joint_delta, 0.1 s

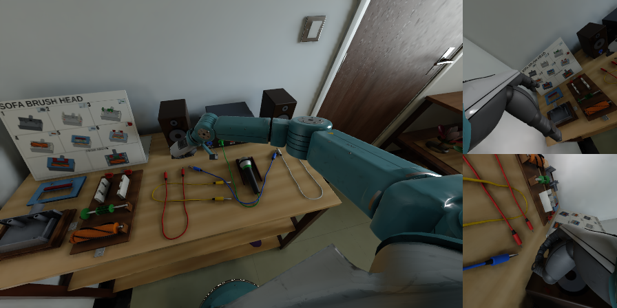R joints 80 21 -84 73 72 -40 -38, 631 -23 56, 44 -6 -90, 13 99 0, 0, tips 18 40 103, 20 52 104, 6 45 62. L joints 102 73 -39 113 88 -109 36, 418 379 418, 0 0 -100, -100 0 0, 96, tips 15 12 123, 21 -106 124, 4 -106 125. Torso joints 257. Base. Head -23 47. Camera 162 -31 530, 63 -27 -73, -39 -92 0

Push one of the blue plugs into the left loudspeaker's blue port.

R485459501433512521462501t500497503i499501504m500498509 L500500500500501500500500 E501500
